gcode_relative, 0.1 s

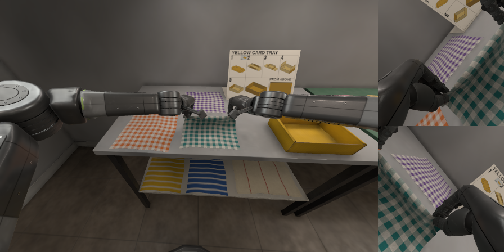R 649 -167 919, 34 0 -94, 88 34 32, 0, tips 17 42 124, 23 52 126, 8 50 126, -13 47 121, -28 49 109. L 647 34 919, 35 1 -94, -88 34 -33, 0, tips 15 -37 125, 21 -50 125, 3 -47 125, -13 -47 122, -27 -49 109. Base. Head 3 32. Camera 166 4 1271, 75 5 -66, 5 -100 -1

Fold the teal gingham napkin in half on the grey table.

T1 G91 G1 X-0.5 Y0.2 Z0.5 A-0.2 B-0.2 C0.0 S0.0
T2 G91 G1 X-0.1 Y-0.1 Z0.5
